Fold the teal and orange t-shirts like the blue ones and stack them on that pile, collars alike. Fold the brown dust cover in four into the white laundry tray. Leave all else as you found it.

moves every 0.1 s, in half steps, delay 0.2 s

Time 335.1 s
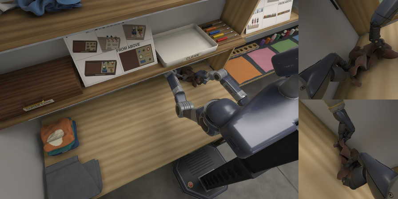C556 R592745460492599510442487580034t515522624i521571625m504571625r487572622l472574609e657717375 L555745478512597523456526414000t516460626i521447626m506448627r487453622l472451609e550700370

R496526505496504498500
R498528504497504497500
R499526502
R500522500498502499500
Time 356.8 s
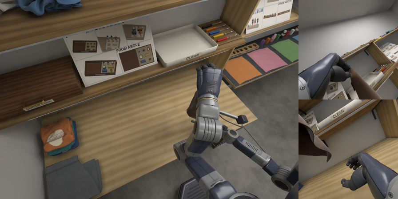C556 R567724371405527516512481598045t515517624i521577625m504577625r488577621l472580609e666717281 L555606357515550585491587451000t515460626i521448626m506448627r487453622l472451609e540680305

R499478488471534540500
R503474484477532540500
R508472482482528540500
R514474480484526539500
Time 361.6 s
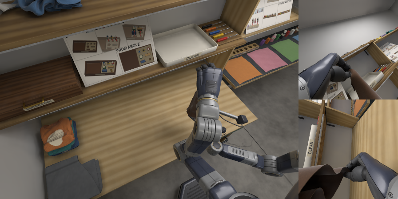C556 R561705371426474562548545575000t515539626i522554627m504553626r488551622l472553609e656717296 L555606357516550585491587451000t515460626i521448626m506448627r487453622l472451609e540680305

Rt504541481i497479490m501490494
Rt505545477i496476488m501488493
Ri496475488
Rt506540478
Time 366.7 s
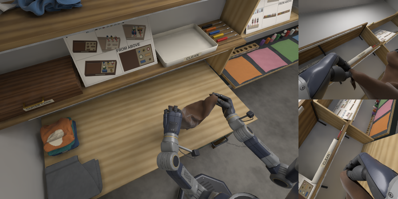C556 R587679380419490557555518581000t514544625i522553627m504550625r488547622l472549609e665717284 L530661345514558580490582443000t515460626i521448626m506448627r487453622l472451609e554715263

L505498498
hold
L504498500
hold
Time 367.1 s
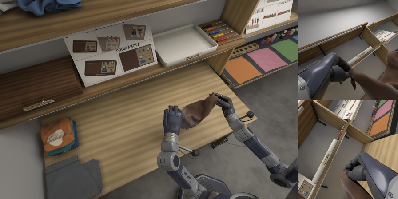C556 R587679379419490557555518581000t514544625i522553627m504550625r488547622l472549609e665717284 L531661345514558580490582443000t515460626i521448626m506448627r487453622l472451609e554715263

hold
hold
hold
hold
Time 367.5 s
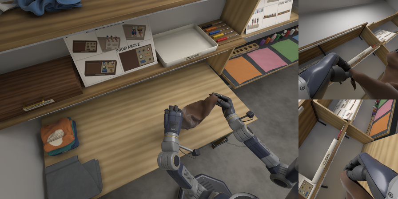C556 R587679380419490557555518581000t514544625i522553627m504550625r488547622l472549609e665717284 L531661346514558580490582443000t515460626i521448626m506448627r487453622l472451609e554715263

hold
hold
hold
hold
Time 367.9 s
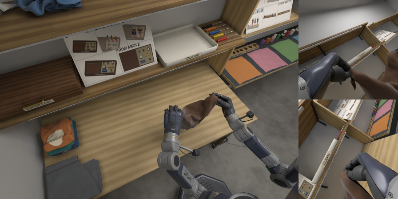C556 R587679380419490558555518581000t514544625i522553627m504550625r488547622l472549609e665717284 L531661346514558580490582443000t515460626i521448626m506448627r487453622l472451609e554715263

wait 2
R505492502505502498500
R508484506511502496500
R511474509516502494500
R512466512521502492500
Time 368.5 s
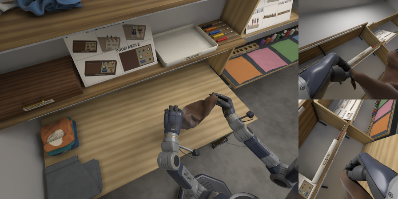C556 R588679380419490558556516581000t514544625i522553627m504550625r488547622l472549609e665717285 L531661346514558580490582443000t515460626i521448626m506448627r487453622l472451609e554715263

R514460513526502492500
R514456513526502490500
R511456509527500488500
R510456507528500486500
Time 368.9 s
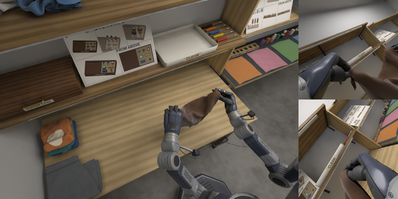C556 R590672383419486557558500582000t514544625i522553627m504550625r488547622l472549609e665718285 L531661346514558580490582443000t515460626i521448626m506448627r487453622l472451609e554715263

R508458506528498486500
R509458504527496488500
R506458501527494488500
R503458497527492488500
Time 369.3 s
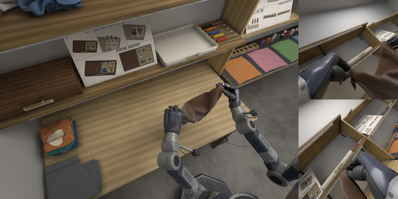C556 R591662385417482553556478580000t514544625i522553627m504550625r488547622l472549609e663718287 L531661346514558580490582443000t515460626i521448626m506448627r487453622l472451609e554715263

R505460494527490488500
R506462492525488489500
R507466490523488488500
R505468485524488487500
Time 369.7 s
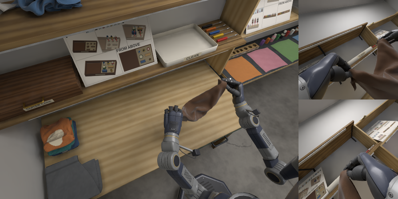C556 R592655385413480546550459577000t514544625i522553627m504550625r488547622l472549609e661718289 L531661346514558580490582443000t515460626i521448626m506448627r487453622l472451609e554715263

R502470481525488487500
R499472478525486487500
R496474474524486487500t506538479
R491472472524486487500
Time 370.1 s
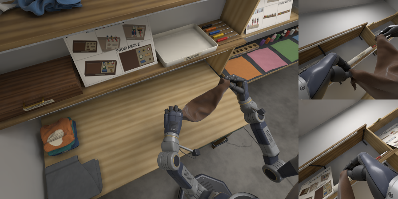C556 R592648382408482534538441571000t514544625i522554627m504549625r488547622l472549609e660718291 L531661346514558580490582443000t515460626i521448626m506448627r487453622l472451609e554715263

R489472471524486487500
R486472472524488487500
R487470475524492487500e483496527
R488470477524494485500
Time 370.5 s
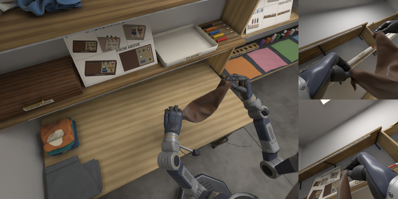C556 R590642375403487519522424561000t514545625i523554627m504550625r488547622l472549609e658717295 L531661346514558580490582443000t515460626i521448626m506448627r487453622l472451609e554715263

R488472479525496483500
R490474482525500483500
R491474485525500483500
R492474488524502480500
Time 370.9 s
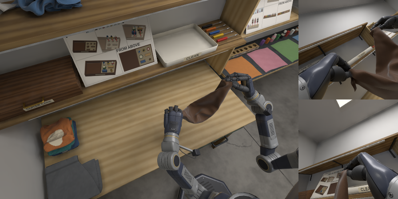C556 R587637371401494513511413548000t514545625i523554627m504550625r488547622l472549609e655716302 L531661346514558580490582443000t515460626i521448626m506448627r487453622l472451609e554715263

R493476490522504479500
R495476491522504481500
R498476495522506481500
R498478499522508479500
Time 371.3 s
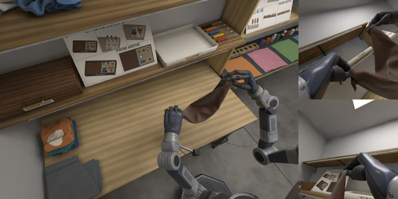C556 R585631368401508515497404529000t514545625i523554627m504550625r488547622l472549609e653714311 L531661346514558580490582443000t515460626i521448626m506448627r487453622l472451609e554715263

R497480501519508478500
R499480502517508477500
R503476503515508476500
R506472505512510474500
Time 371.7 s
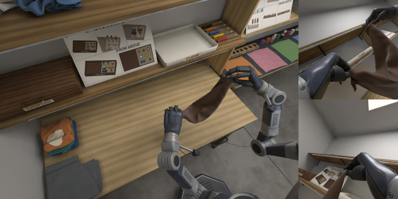C556 R584627368405520522483403514000t514545624i523554627m504549625r488547622l472549609e651710321 L531661346514558580490582443000t515460626i521448626m506448627r487453622l472451609e554715263

R509466509505514474500
R513460510500516476500
R518454508495518482500
R521454507490518489500
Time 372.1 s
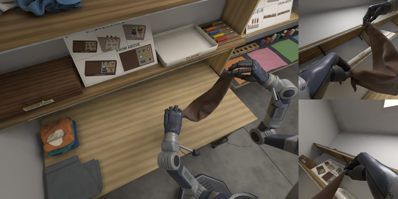C556 R585622370412536532465407508000t514546624i523554627m504549625r488547622l472549609e650702334 L531661346514558580490582443000t515460626i521448626m506448627r487453622l472451609e554715263

R518462504490514493500
R513472499492510499500
R507484499496506500500
hold
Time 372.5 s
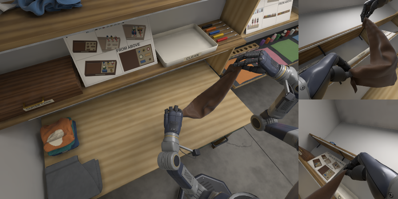C556 R589613373421546539457411519000t514546624i523555627m504549625r488547622l472549609e650689347 L531661346514558580490582443000t515460626i521448626m506448627r487453622l472451609e554715263

hold
hold
hold
R502498496
hold
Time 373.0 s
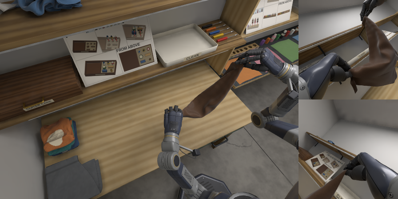C556 R590611373422547540458412522000t514546624i523555627m504549625r488547622l472549609e650687348 L531661346514558580490582443000t515460626i521448626m506448627r487453622l472451609e554715263

hold
hold
L509508500502502501500
L518520504
L527532508503502499500
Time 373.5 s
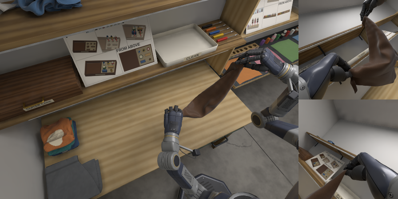C556 R590611373422547540458412522000t514546624i523555627m504549625r488547622l472549609e650687348 L531661346514558580490582443000t515460626i521448626m506448627r487453622l472451609e554715263

L535540509504504500500
L541548512504504500500
L544552514504504500500
L546554514504504500500
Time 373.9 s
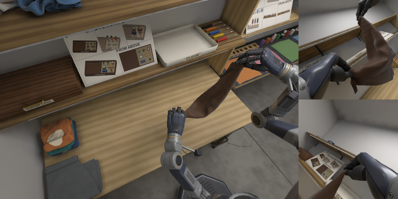C556 R590611373422547540458412522000t514546624i523555627m504549625r488547622l472549609e650687348 L537668348516556581489583445000t515460626i521448626m506448627r487453622l472451609e560717256

L548554515504504500500
L546554514505504498500
L547554513505504498500
L543550513504504500500
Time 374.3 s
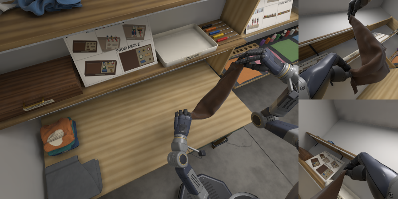C556 R590611373422547540458412522000t514546624i523555627m504549625r488547622l472549609e650687348 L547680352519553582488584448000t515460626i521448626m506448627r487453622l472451609e567718244

L537544510504504500500
L529534509
L522524505
L513512501500502500500
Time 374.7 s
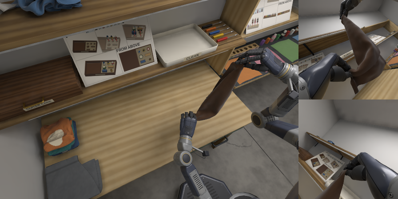C556 R590611373422547540458412522000t514546624i523555627m504549625r488547622l472549609e650687348 L555689354521551583487586451000t515460626i521448626m506448627r487453622l472451609e569717236

hold
hold
hold
hold
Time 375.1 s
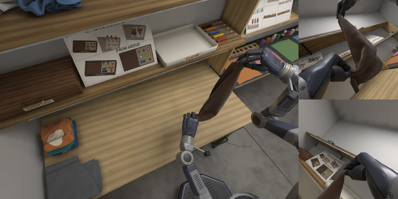C556 R590611373422547540458412522000t514546624i523555627m504549625r488547622l472549609e650687348 L559694356523550583486586452000t515460626i521448626m506448627r487453622l472451609e569717235

L499498497
hold
L499498497
hold
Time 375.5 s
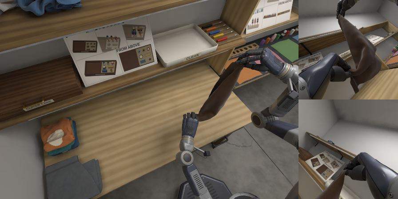C556 R590611373422547540458412522000t514546624i523555627m504549625r488547622l472549609e650687348 L559694356523550583486586452000t515460626i521448626m506448627r487453622l472451609e569717235

hold
hold
hold
hold
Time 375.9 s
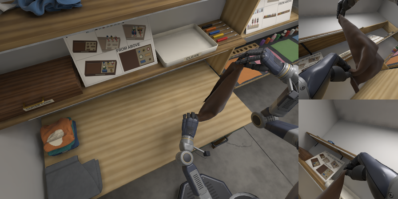C556 R590611373422547540458412522000t514546624i523555627m504549625r488547622l472549609e650687348 L559694356523550583486586452000t515460626i521448626m506448627r487453622l472451609e569717235

hold
hold
L498500495t504462481i498519491m499512493r500498500l500498500
L497504492t502484492i499503497m498498497r500492500l498489502
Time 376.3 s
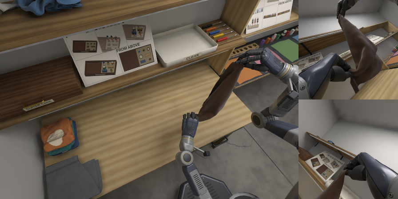C556 R590611373422547540458412522000t514546624i523555627m504549625r488547622l472549609e650687348 L559694356523550583486586452000t515460626i521448626m506448627r487453622l472451609e569717235

L495506487t500511498i500486500m499483498r499477500l499478501
L495510482501500498500t500523499i500482500m501480499r499476500l501477500
L494512480503500499500t500526500i500481499m501483500r501483500
L493514481503502499500t500514500i500489499m500491500r501492499l502492499
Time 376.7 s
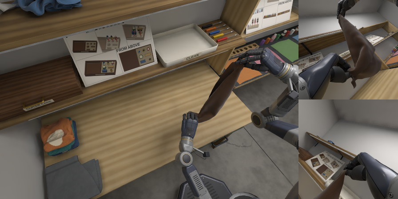C556 R590611373422547540458412522000t514546624i523555627m504549625r488547622l472549609e650687348 L558695355523550583486587452000t515459625i521445626m503446626r487448622l471444610e570717234

L493514481503502497500t500503500
L493514481505502498500i500499500r500499500
L493516481505504498500
L493516481505504498500
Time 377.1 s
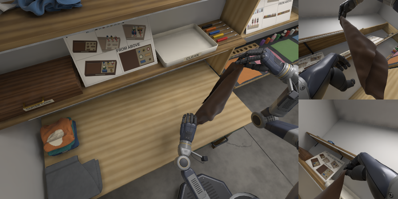C556 R590611373422547540458412522000t514546624i523555627m504549625r488547622l472549609e650687348 L556698351524548584487588454041t515482624i521425625m504426625r487425621l473423610e572716230

L493516481504504500500
L493516481504504500500
L493516481505504498500
L495516482505504498500
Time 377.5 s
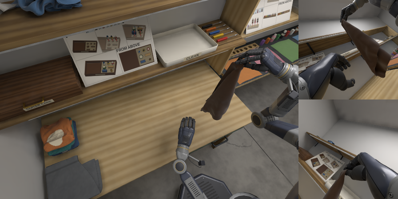C556 R590611373422547540458412522000t514546624i523555627m504549625r488547622l472549609e650687348 L555701347527544586487590458040t515481624i521425625m504425625r487425622l473423610e573715229

L495518482505504498500
L492518483505502498500
L493518486505502498500
L495516487504504500500
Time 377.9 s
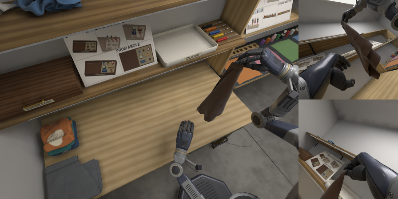C556 R590611373422547540458412522000t514546624i523555627m504549625r488547622l472549609e650687348 L554705343530541586487591462040t515481624i521425625m504425625r487425622l473423610e575715228

L496510489
L499508493503502499500
L501504494
hold
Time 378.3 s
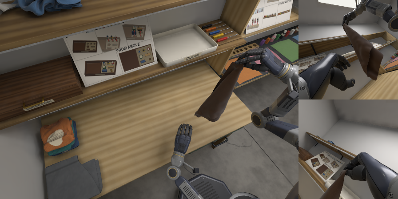C556 R590611373422547540458412522000t514546624i523555627m504549625r488547622l472549609e650687348 L552708341531538587487593465040t515481624i521425625m504425625r487425622l473423610e575715228

hold
hold
hold
hold
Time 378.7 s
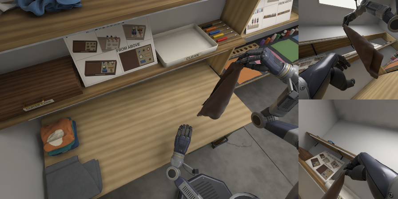C556 R590611373422547540458412522000t514546624i523555627m504549625r488547622l472549609e650687348 L552709340532537587487593466040t515481624i521425625m504425625r487425622l473423610e575715228

hold
hold
hold
hold
